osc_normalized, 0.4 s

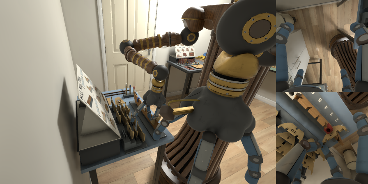R 480 4 126, 12 0 -99, -1 100 0, 0, tips 0 -9 178, 117 0 177, 0 9 178, -116 0 177. L 581 410 358, 0 0 -100, 60 -80 0, 195, tips 0 110 179, 110 0 179, 0 -110 179, -110 0 179. Base. Camera 812 545 645, -36 -80 -49, -92 39 4

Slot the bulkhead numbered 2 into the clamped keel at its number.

[-0.003, 0.001, -0.057, 0.000, 0.000, 0.000, 1.00, 0.000, 0.000, 0.000, 0.000, 0.000, 0.000, 0.000, 0.000, 0.000, 0.000, 0.000, 0.000, 0.000, 0.000, 0.000, 0.000, 0.000, 0.000, -1.00, 0.000, 0.000, 0.000, 0.000, 0.000, 0.000, 0.000, 0.000, 0.000, 0.000, 0.000, 0.000, 0.000, 0.000, 0.000]
